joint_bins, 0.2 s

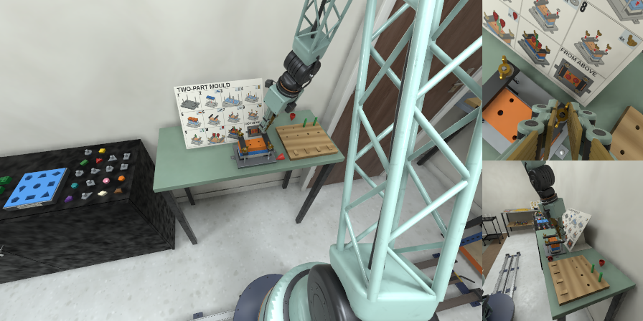R joints 11 31 125 57 16 -96, 730 -55 138, 30 17 -94, 51 -86 1, 16. Torso joints 161. Camera 56 195 726, 63 -13 -76, -20 -98 0

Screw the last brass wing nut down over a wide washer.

128 127 128 125 129 132 15 128
